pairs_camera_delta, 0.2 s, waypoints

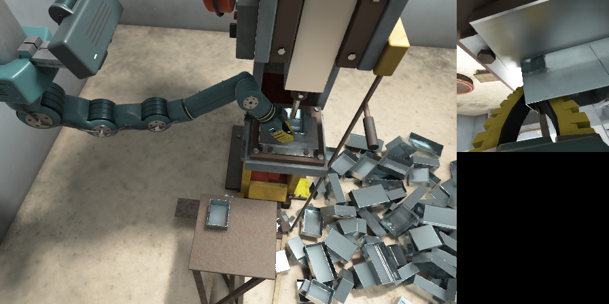R 205 -51 990, 63 48 61, 10 -83 54, 0. Camera 1109, 1 -55 -84

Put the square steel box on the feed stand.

position x=+0 y=+3 z=-4 grip=+1
